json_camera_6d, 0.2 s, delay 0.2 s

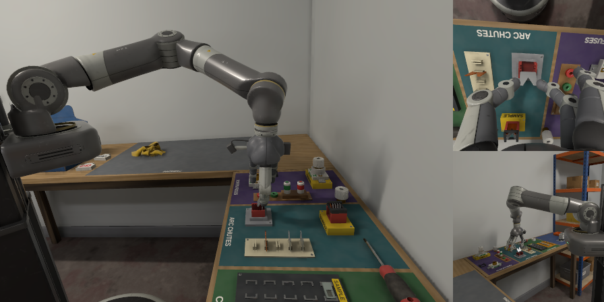R 106 120 697, 2 94 34, 10 -34 93, 31, tips 0 -29 175, 30 95 176, 0 26 178, -30 98 175. Base. Camera 414, -8 -95 -30
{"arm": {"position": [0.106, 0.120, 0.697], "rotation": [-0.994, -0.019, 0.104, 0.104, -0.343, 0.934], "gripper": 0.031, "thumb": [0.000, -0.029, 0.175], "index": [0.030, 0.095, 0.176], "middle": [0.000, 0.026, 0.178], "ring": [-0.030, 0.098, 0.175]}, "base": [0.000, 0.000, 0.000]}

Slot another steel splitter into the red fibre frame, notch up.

{"arm": {"position": [0.100, 0.113, 0.696], "rotation": [-0.945, 0.269, 0.185, 0.086, -0.342, 0.936], "gripper": 0.016, "thumb": [0.000, -0.022, 0.173], "index": [0.030, 0.094, 0.177], "middle": [0.000, 0.014, 0.175], "ring": [-0.030, 0.094, 0.177]}, "base": [0.000, 0.000, 0.000]}
